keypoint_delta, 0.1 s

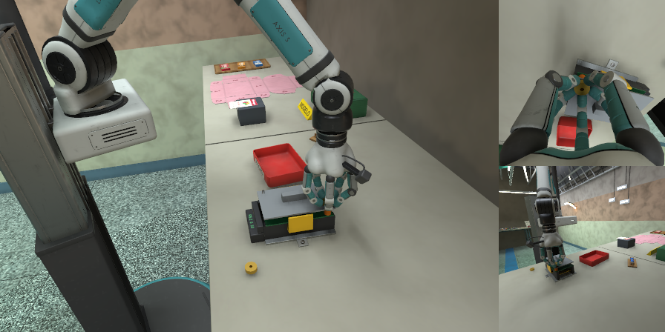R 139 461 578, 0 100 0, -88 0 48, 21, tips 0 -18 146, 18 -6 147, 12 15 146, -10 15 146, -18 -6 146. Base. Camera 555, -5 52 85, 100 9 0

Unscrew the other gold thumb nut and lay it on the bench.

R500499501494500501504500499t500499500i501500500m500501500r500501500l499500500 B500500500
